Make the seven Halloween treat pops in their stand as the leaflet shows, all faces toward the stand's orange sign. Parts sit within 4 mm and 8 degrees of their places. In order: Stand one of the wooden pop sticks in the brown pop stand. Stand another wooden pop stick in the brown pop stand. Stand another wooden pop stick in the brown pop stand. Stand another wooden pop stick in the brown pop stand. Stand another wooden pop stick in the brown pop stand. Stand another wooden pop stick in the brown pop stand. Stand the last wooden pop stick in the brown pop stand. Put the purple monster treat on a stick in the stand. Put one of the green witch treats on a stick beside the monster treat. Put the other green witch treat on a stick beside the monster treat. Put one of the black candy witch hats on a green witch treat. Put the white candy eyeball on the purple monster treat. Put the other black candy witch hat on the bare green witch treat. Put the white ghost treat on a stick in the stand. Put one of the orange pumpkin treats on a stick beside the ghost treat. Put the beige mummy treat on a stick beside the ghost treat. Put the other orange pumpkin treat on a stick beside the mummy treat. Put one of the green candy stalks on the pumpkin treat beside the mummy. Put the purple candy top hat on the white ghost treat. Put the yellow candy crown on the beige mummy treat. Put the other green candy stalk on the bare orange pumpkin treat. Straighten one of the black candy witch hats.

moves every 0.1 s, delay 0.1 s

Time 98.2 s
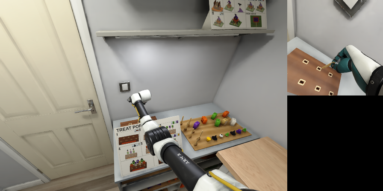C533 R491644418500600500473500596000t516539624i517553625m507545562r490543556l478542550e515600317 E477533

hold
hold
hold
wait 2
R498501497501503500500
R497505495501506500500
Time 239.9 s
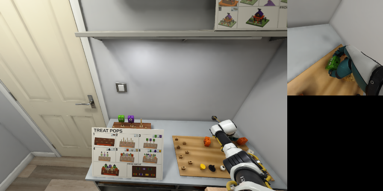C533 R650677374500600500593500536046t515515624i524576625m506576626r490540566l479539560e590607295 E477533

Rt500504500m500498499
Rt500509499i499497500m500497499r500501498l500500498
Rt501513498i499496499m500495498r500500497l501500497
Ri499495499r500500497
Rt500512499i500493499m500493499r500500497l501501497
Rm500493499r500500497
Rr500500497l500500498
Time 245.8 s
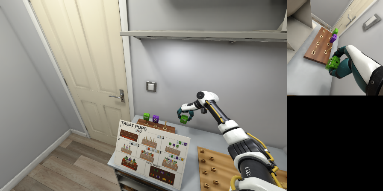C533 R572638389500600500412500547041t515518624i524574625m507574625r490543556l478541551e595596298 E477533

Rt502512498m499495499 B500500551
B500500539
B500500524
hold
hold
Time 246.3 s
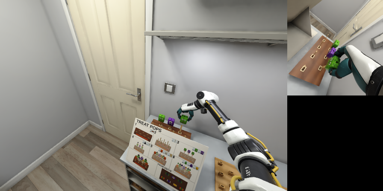C533 R572639388500600500412500547041t516518624i524574626m506574625r490543556l478541551e594596300 E477533

hold
hold
hold
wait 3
Rt500511498
hold
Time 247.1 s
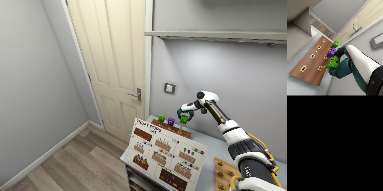C533 R572638389500600500412500547041t516518624i524574626m506574625r490543556l478541551e594596300 E477533

hold
R499507499500502500500
R499515500500503500500
R499519500500503500500
R499514500
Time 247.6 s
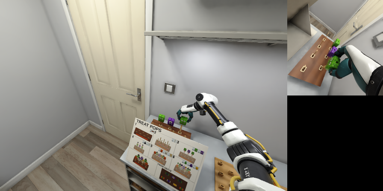C533 R572643389500600499413500549042t516518624i524574626m506574625r490543556l478541551e593598300 E477533

R499508499
R499502499
hold
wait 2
R499499499
R499501499
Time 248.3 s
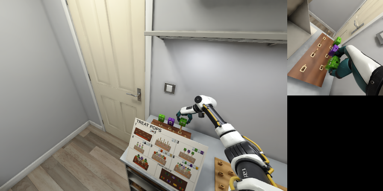C533 R572646389500600500413500550042t516518624i524574626m506574625r490543556l478541551e591600300 E477533

R499503499
R499504499t499511498i499494499m500495499
R499504498
R499504498
R499504498
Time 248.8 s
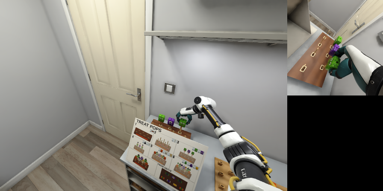C533 R572648389500600500413500550042t515518624i524574625m506575626r490543556l478541551e591601300 E477533

R499504499
R499503499
R499503499
R499503498
R499504498
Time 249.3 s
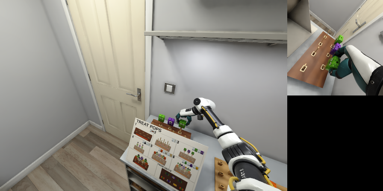C533 R572651389500600500413500550042t514518624i524574625m506575626r490543556l478541551e590602300 E477533

R499504498
R498504498
R498503498
R499504498
R499503499
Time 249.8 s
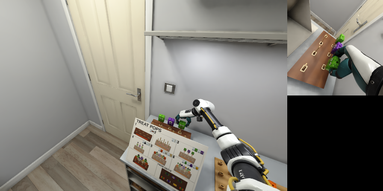C533 R572654389500600500413500550042t514518624i524574625m506575626r490543556l478541551e589603300 E477533

Rt502511499
hold
hold
hold
hold
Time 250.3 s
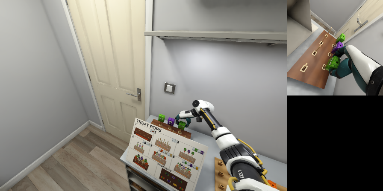C533 R572655389500600500413500550042t515518624i524574625m506574626r490543556l478541551e588603300 E477533

Rt500506499i500497499m500497499
Rt499500500i500499500m500499500
Rt500498500i500502500m500502500
Rt500496500i500504500m500505500
Rt500493500i500509500m500509500r500499502l500499502
Rr500496503l500499504
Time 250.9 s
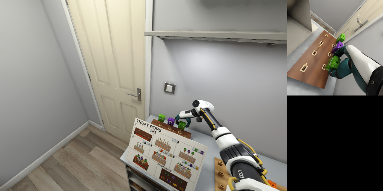C533 R572655389500600500413500550049t515514624i524577625m506578626r490543556l478541551e588603300 E477533

Rt500497500m500504500r500499505l500499503
Ri500501500r500499503l501498503
R499493498t500501500r500501505l501498503
R499484498l501499503
R500475499
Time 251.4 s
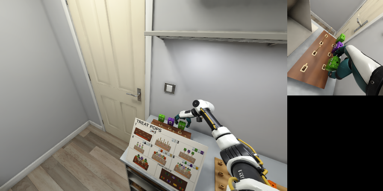C533 R572654389500600500413500550059t515510624i524584625m506584626r490541563l479539557e588603300 E477533

R500469498r500500502l500500502
R499468498
R499473498r500499501
R499481499r500499501
hold
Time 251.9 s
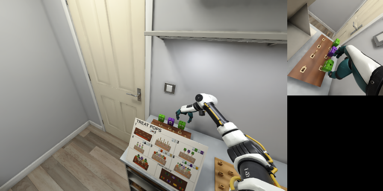C533 R572641389500600500413500550058t515510625i524584625m506584626r490541565l478538559e593598300 E477533

hold
R499498499
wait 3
B500500498
B500500491
B500500480
